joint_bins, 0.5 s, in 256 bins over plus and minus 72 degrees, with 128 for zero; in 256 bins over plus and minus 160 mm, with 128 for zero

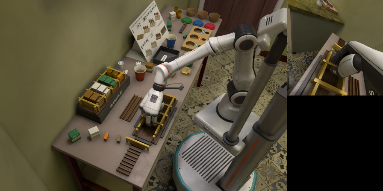R joints -46 7 122 37 56 -117, 276 429 62, -2 3 -100, -40 92 4, 4, tips 22 53 176, 34 78 178, 9 79 177, -14 61 79, -31 59 72. Torso joints 460. Base. Camera -296 1007 1188, 50 -44 -75, -64 -77 1

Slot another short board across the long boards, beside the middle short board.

128 133 127 130 127 127 0 128 128 128 128 128 128 128 128 128 128 128 128 128 128 128 128 128 128 128
